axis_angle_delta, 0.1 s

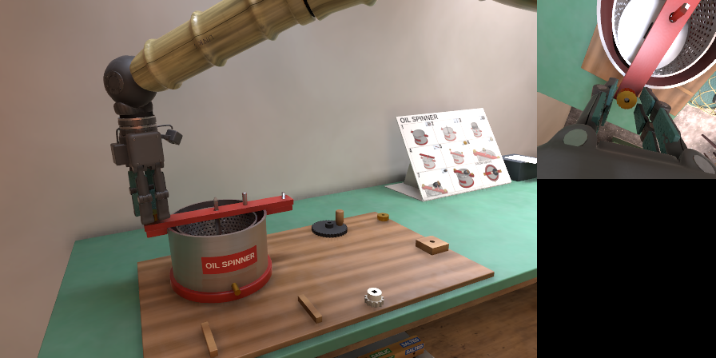R 940 -4 185, 0 0 -100, -100 2 0, 39. Camera 300 163 410, 79 -54 -28, -58 -82 -5

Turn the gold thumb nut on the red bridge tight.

position: -0.1 0.1 0.0; rotation: 0.00 0.00 1.00 27.0
